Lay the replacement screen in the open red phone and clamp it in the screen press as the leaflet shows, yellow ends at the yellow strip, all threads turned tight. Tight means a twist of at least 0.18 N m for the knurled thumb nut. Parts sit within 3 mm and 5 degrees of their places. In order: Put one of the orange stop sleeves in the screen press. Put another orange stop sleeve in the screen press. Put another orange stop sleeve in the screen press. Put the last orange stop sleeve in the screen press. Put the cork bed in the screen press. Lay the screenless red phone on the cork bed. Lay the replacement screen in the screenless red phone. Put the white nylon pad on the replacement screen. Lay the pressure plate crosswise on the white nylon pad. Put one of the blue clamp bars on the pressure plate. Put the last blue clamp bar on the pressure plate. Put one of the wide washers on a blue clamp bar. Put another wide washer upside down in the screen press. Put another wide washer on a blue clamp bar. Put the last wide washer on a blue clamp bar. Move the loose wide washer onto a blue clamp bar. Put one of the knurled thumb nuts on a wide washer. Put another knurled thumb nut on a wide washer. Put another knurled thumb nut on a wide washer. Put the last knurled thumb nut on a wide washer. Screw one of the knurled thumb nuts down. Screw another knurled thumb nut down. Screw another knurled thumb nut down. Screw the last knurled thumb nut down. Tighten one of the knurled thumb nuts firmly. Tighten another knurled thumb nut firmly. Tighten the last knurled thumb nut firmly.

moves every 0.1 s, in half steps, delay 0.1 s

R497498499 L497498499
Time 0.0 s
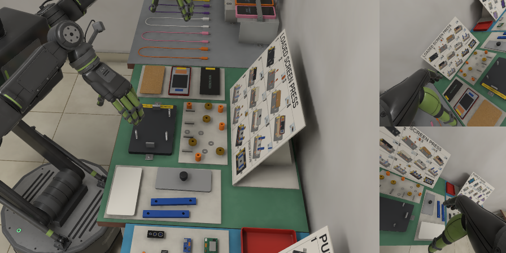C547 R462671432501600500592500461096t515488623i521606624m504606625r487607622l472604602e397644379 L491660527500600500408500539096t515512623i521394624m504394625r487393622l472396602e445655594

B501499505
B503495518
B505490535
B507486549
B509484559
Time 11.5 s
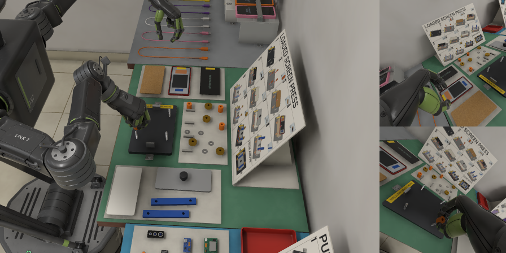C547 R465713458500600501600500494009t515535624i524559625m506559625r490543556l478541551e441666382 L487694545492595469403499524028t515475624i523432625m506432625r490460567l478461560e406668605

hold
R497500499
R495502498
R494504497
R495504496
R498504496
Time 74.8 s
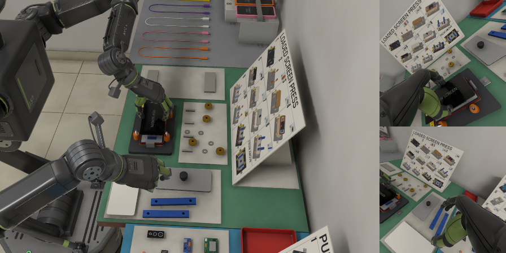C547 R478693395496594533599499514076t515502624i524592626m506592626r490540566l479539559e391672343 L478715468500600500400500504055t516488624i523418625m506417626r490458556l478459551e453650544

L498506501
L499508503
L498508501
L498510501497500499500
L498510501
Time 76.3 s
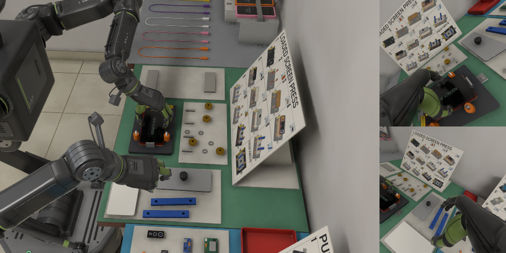C547 R478693395496594533599499514076t515502624i524592626m506592626r490540566l479539559e391672343 L478723467501600498400501505055t516488624i523418625m506417626r490458556l478459551e455655545

hold
L499500503
L499500503503500501500
L498500501
L498498501502500499500
L498498501
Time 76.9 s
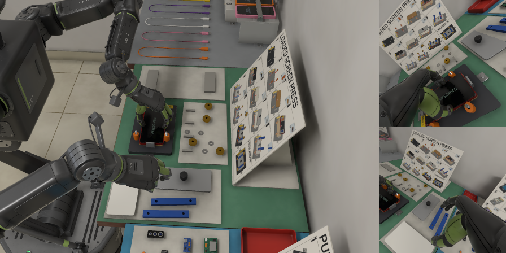C547 R478694395496594533599499514076t515502624i524592626m506592626r490540566l479539559e391672343 L478723467501600499400501505055t516488624i523418625m506417626r490458556l478459551e455655544

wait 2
Lm500505499r500499500l500499500
Lt500499501i500496501m500501500r500500501l500500501
Lt500508501i500490501m500493500r500501505l501503503
Lt500514500i500487500m500487500r501503506l501503506
Lt500514499i500490499r500501507l501501506
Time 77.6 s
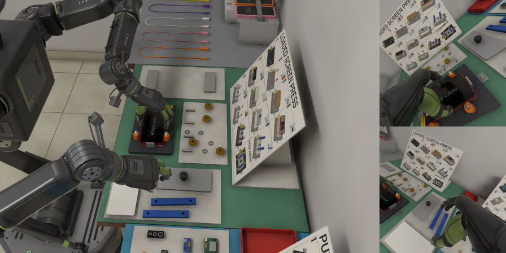C547 R478693395496594533599499514076t515502624i524592626m506592626r490540566l479539559e391672343 L478723467501600499400501505064t515491625i524411626m506414626r490459559l478460553e455655544

Lr500500505l500500504
Li500498500l500500503
Lm500499500r500500502
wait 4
L495498503
L482490505
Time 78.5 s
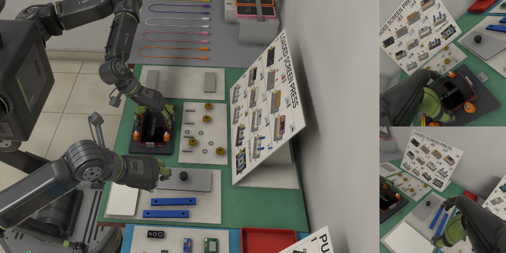C547 R478694395496594533599499514076t515502624i524592626m506592626r490540566l479539559e391672343 L478723467501600499400501505084t515503624i524404625m506404626r490460566l478461560e455655544

L467484506
L455488508e496482500
L449496511501500502500
L459504508
L473508505
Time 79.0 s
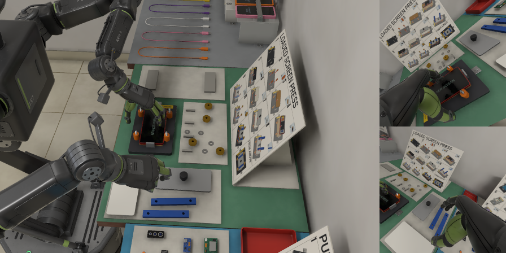C547 R478693395496594533599499514076t515502624i524592626m506592626r490540566l479539559e391672343 L468722469500600500400500505084t515503624i524404625m506404626r490460566l478461560e454652544

L486506503
L495502503
hold
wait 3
L498500501
hold
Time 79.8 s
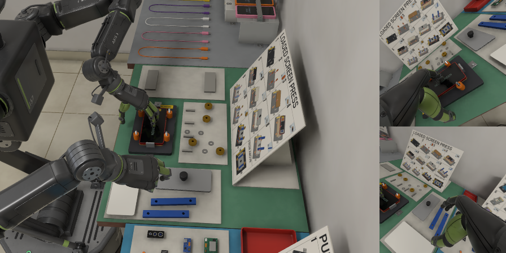C547 R478693395496594533599499514076t515502624i524592626m506592626r490540566l479539559e391672343 L466723469500600500400500505084t515503624i524404625m506404626r490460566l478461560e454653544

L497502504
L500502504
L501500506
L501500506
Lm500499500
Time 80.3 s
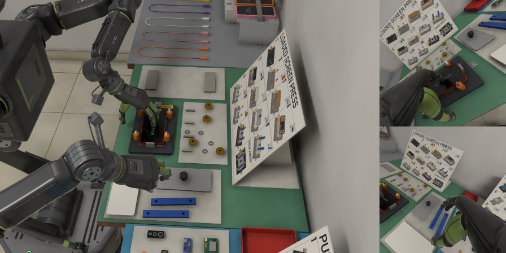C547 R478693395496594533599499514076t515502624i524592626m506592626r490540566l479539559e391672343 L466723470501600500400501505084t515503624i524404625m507404625r490460566l478461560e454653544

hold
L497500499
L494500497m499499500
L492500498
L492500498
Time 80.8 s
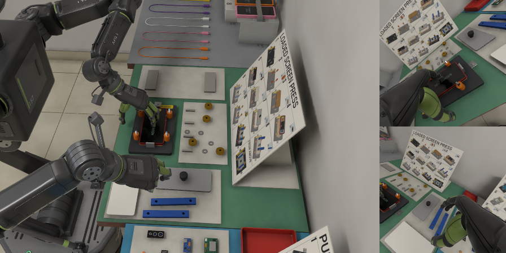C547 R478694395496594533599499514076t515502624i524592626m506592626r490540566l479539559e391672343 L465723469501600500400501505085t515503624i524404625m506402625r490460566l478461560e455653543

L494500497
hold
L499500503m501502500
hold
L500500504m501502500
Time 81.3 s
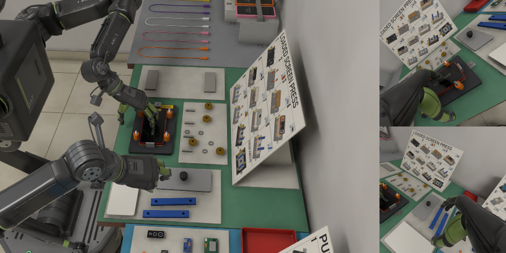C547 R478693395496594533599499514076t515502624i524592626m506592626r490540566l479539559e391672343 L465723469501600500400501505084t515503624i524404625m506402625r490460566l478461560e455653543

hold
Lm501502501
L498500501
Lm500502501
R496500505 L498496501
R484514517491506500500 L499470503
R468530533481510499500 L500442509
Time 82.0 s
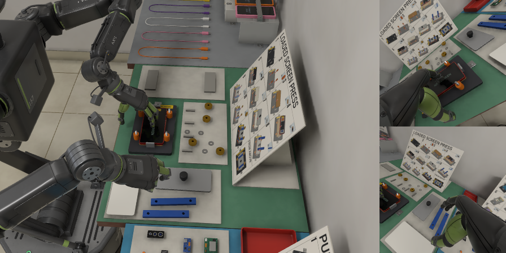C547 R478694396496594533599500513076t515502624i524592626m506592626r490540566l479539559e391672343 L465723469500600500400500505083t515503624i524404625m507404626r490460566l478461560e455653543

R453544548474514498500 L507432539496502500500m500499500
R444556557470518498500 L518436572491506500500
R445560559470518498500e523498506 L524454596488508502500e446498629
R450562554471516497500 L529468609488508502500e432516636
R466554534482510496500 L529474609488508502500e421530631
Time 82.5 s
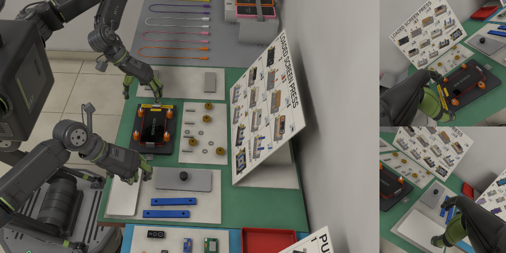C547 R464711409501600505600499497076t515502624i524592626m506592626r490540566l479539559e395672344 L471707489499600492401500510084t515503624i524404625m507404626r490460566l479461560e442650572

R482546517492506498500 L528474607486508503500e409534619
R491528505 L530474607486508503500
L531474608488508502500
L529476609488508502500
L529476609487508500500
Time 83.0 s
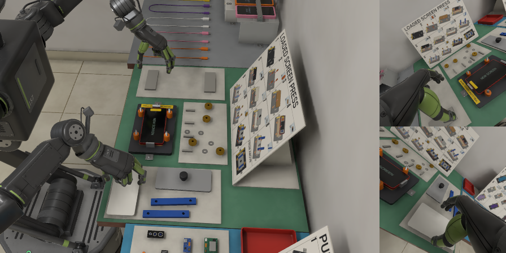C547 R461718411502600501600498494076t515502624i524592626m506592626r490540566l479539559e397674345 L479700518495598479402499518084t515503624i524404625m507404626r490460566l479461560e417661598

L530474607487508500500
L527476601488508502500
L523480585491508500500
L519486565494506501500
L510490536
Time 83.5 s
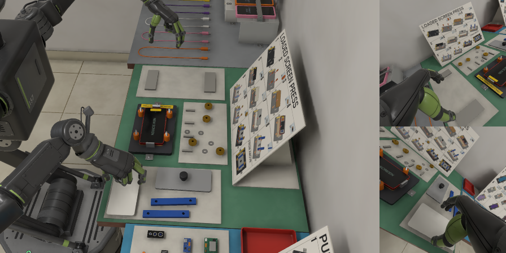C547 R461718411502600501600498494076t515502624i524592626m506592626r490540566l479539559e397674345 L486695542493595469403500524084t515503624i524404625m507404626r490460566l479461560e405667605

L503496510500500500500
L499498498
hold
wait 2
R499500498 L499498498
R501500497
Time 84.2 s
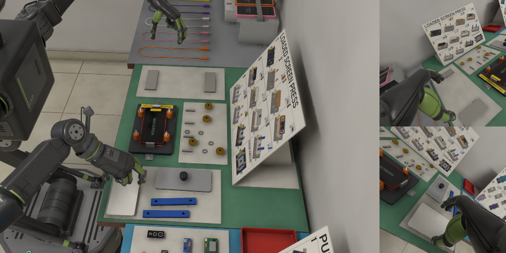C547 R462718411502600501600498494076t515502624i524592626m506592626r490540566l479539559e397674345 L487694545492595469403500525084t515503624i524404625m507404626r490460566l479461560e404667605

hold
L499498498
hold
hold
R497516499498500501500
R497534499
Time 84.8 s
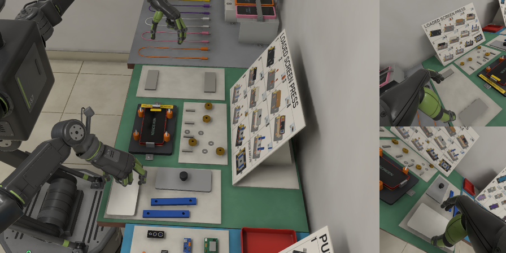C547 R462718411502600501600498494076t515502624i524592626m506592626r490540566l479539559e397674345 L487694545492595469403500525084t515503624i524404625m507404626r490460566l479461560e404667605

R497534499 L499498498
R497526499
R497514499
hold
hold
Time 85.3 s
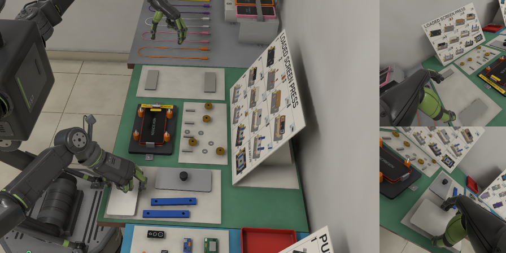C547 R461726411502600501600498494076t515502624i524592626m506593626r490540566l479539559e397676345 L487694544492595469403500525084t515503624i524404625m507404626r490460566l479461560e404667605

hold
Rt500512500i500490500m500488500
hold
Rt500511500i500490500m500488500
Rt501502500i499502500m500499500r500500499
Rt501506500i499502500m500498499r500500498l500501498
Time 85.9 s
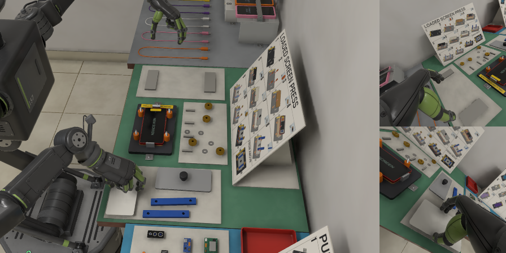C547 R461725411502600501600498494058t514510624i524582626m506584626r490540566l479539559e397676345 L487694545492595469403500525084t515503624i524404625m507404626r490460566l479461560e404667605

Rt501509500i499501500m500496499r500500497l501500497
Rm500496499r500500497l501500497
Rr500500497l501500497
Rr500500497
Rr500500497l500500498
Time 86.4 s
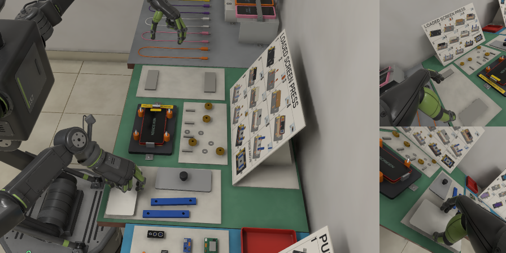C547 R461725411502600501600498494058t515511625i523584626m506585626r491540563l480539556e397676345 L487694545492595469403500525084t515503624i524404625m507404626r490460566l479461560e404667605

Rr500500497l500500498
R500486500
R500458500r499501498l500501498
R506440520
R511440551
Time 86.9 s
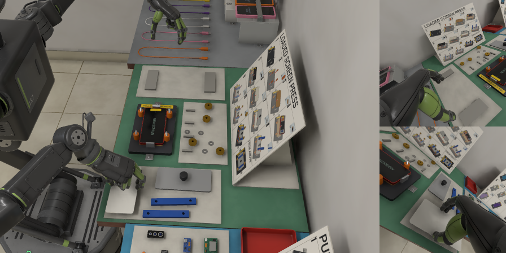C547 R462720411502600501600498494058t515512625i523583626m506586625r490540558l479540553e399674346 L487694544492595469403500525084t515503624i524404625m507404626r490460566l479461560e404667605

R520456580r500501498l500501499e601478548
R527480597e614482564
R531494604e614486582
R530498607501500502500r500502499l500501499
R528498607
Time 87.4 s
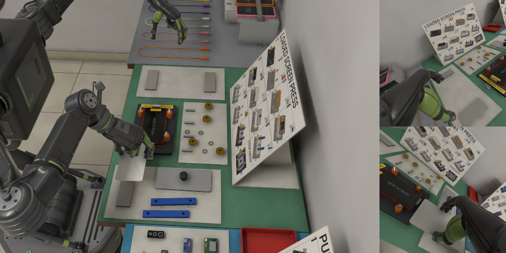C547 R468712436501600501600499494058t515512625i523583626m506586625r490541556l479541551e428670364 L487695545492595469403500525084t515503624i524404625m507404626r490460566l479461560e404667605

R527498606
R526500604
R526498599
R522500588
R515506567
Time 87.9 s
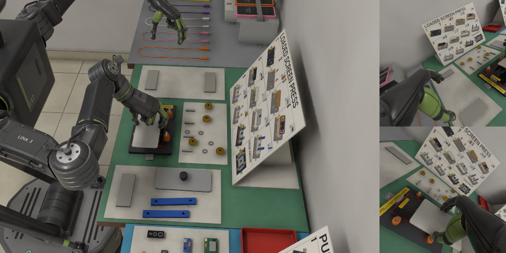C547 R476712462500600501600500494058t515512625i523583626m506586625r490543556l478542551e444669386 L487694545492595469403500525084t515503624i524404625m507404626r490460566l479461560e404667605

R509508538
R503502514
R500498500
hold
hold
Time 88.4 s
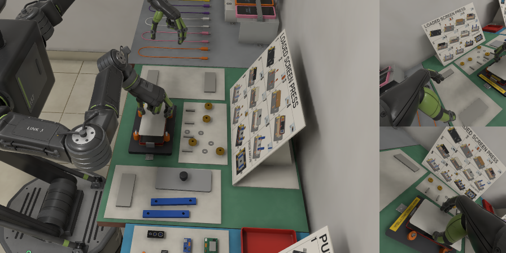C547 R479714473501600501600500494058t515512625i523583626m506586625r490543556l478542551e448669396 L487694545492595469403500525084t515503624i524404625m507404626r490460566l479461560e404667605

hold
hold
R496498497
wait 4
R496504497503500501500
R496508497505500502500
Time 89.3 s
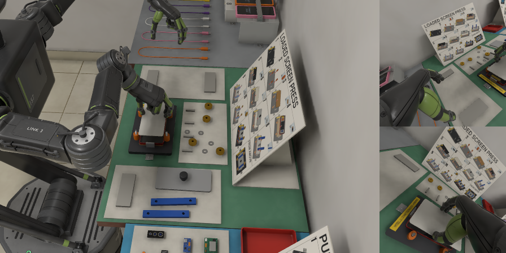C547 R478714473501600501600499494058t515512625i523583626m506586625r490543556l478542551e448669396 L487694545492595469403500525084t515503624i524404625m507404626r490460566l479461560e404667605

R496508497507500501500
R496506497506500499500
R496506497504500500500
R496508497504500500500
R496508497506500499500
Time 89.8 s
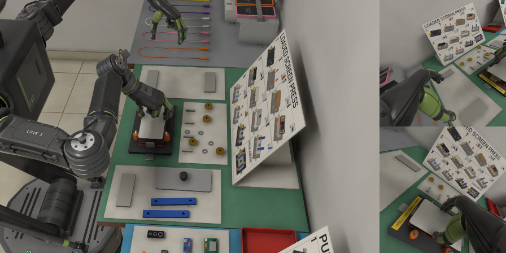C547 R478717473500600506600500494058t515512625i523583626m506586625r490543556l478542551e447673393 L487694545492595469403500525084t515503624i524404625m507404626r490460566l479461560e404667605

R496506497504500500500
R499506498
R499506498
R497506499
R497506499
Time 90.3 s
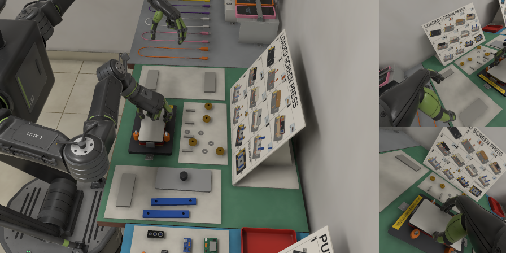C547 R478719473500600509600501494058t515512625i523583626m506586625r490543556l478542551e447674392 L487694545492595469403500525084t515503624i524404625m507404626r490460566l479461560e404667605

R497504499
R498502496
R497502495
hold
R498500496496500500500
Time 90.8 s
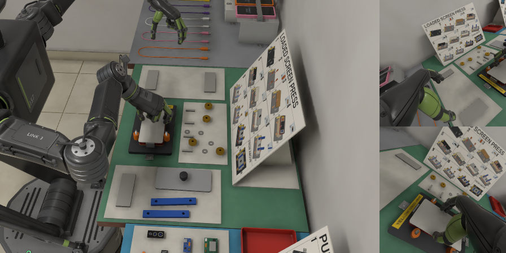C547 R478721472500600509600501494058t515512625i523583626m506586625r490543556l478542551e446675392 L487694545492595469403500525084t515503624i524404625m507404626r490460566l479461560e404667605

R499502498494500501500
R498504501494500501500
R498502501496500500500
R499500498
hold
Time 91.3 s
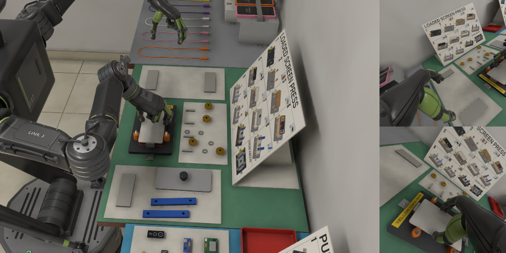C547 R478722472499600504600501494058t516512625i523583626m506586625r490543556l478542551e447674394 L487694545492595469403500525084t515503624i524404625m507404626r490460566l479461560e404667605

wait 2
Lm500501500
Lt500502500i498497500m499513498
Lt500506500i495494500m498537484
Lt500508499i494492499m499548460
Lt500507499i494495498m501535455
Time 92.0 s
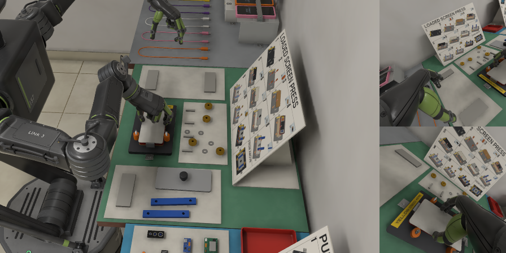C547 R478722472499600504600501494058t516512625i523583626m506586625r490543556l478542551e447674394 L487694545492595469403500525077t515507624i520398625m505432616r490460566l479461560e404667605

Lm501514471
Lm501503490
Lm500501495
hold
hold
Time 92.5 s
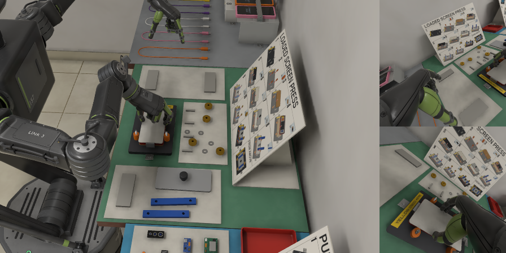C547 R478722472499600504600501494058t516512625i523583626m506586625r490543556l478542551e447674394 L487694545492595469403500525071t515512623i516395624m506457576r490460566l479461560e404667605

Lm500500499
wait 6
Rt500506499m500495499l500500501 Lt500486501i500515501
Rt499500500i501503500m500499500r500500503l500500502 Lt500484500i500518497
Rt499493500i501507500m500504500r500499504l501498506 Lt500486498i500516494
Rt499489500i501508500m500506500r500498508l501498505 Lt500490492i501514483
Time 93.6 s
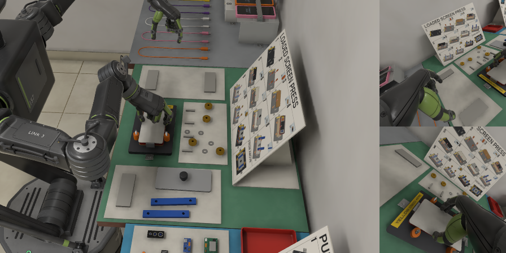C547 R478722472499600504600501494061t515511625i524586626m506586625r490542558l478541553e447674394 L487694545492595469403500525047t516497623i516413621m506457575r490460566l479461560e404667605

Rm500507500r500499504l500499503 Lt500488485i500511486
Rl500500502 Lt501490486i501509491
Rm500501500r500500502 Lt501490490i500503498
Rl500500502 Lt500496496i500503500
Lt500496498
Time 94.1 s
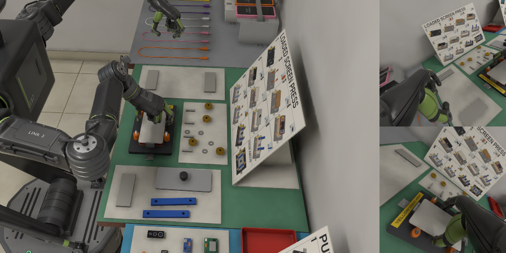C547 R478722472499600504600501494076t515501625i524592626m506593625r490541564l478540557e447675394 L487694545492595469403500525026t517482607i516426607m506457575r490460566l479461560e404667605

Rr500500502 Lm500500499
Rr500499501l500499501 Lt500499500
Rr500499501 Li500502499
R497488499 Li500499500
R497468499l501500501 Li500499500
R501452493500504500500 Lt500499500
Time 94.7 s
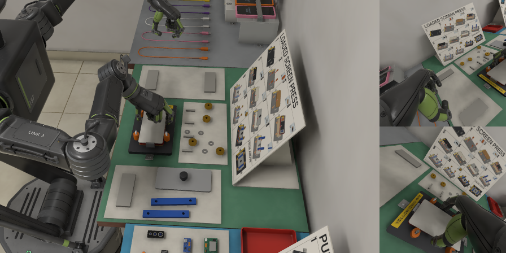C547 R478720472499600504600501494076t514501625i524592626m506592625r490540566l478539559e447674394 L487694545492595469403500525023t516480606i517427607m506457574r490460566l479461560e404667605

R507452480500516500500
R516464462498530501500
R526482443498546501500
R532494433497558499500e496472497
R534500427497562499500e494454497
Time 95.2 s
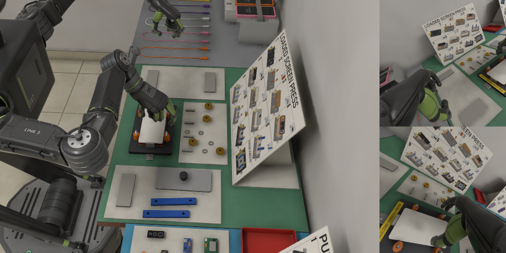C547 R482712463500600504594501467076t515501625i524592626m506592625r490540566l479539560e447668393 L487694545492595469403500525022t516479606i517427607m506457574r490460566l479461560e404667605

R534498427497560499500e491442500
R534500427497560499500e490438507
R535500429497560499500e491444514
R535500429498560501500e494460514
R534498427498562501500e498472517
